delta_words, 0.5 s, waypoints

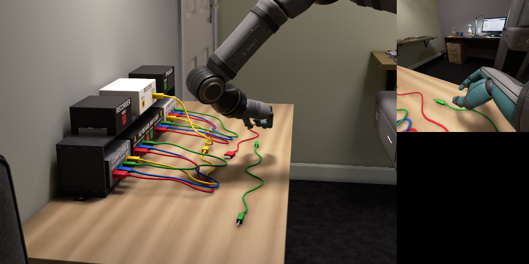R 133 333 1215, 8 69 72, 99 0 -11, 10, tips 12 24 105, 13 55 106, 5 36 63. Base. Camera 1165, 0 28 96, 100 1 0

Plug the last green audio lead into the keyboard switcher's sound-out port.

R right 5 down 51 away 52 tipaway 0 open 1t500500500i500501500m500500500
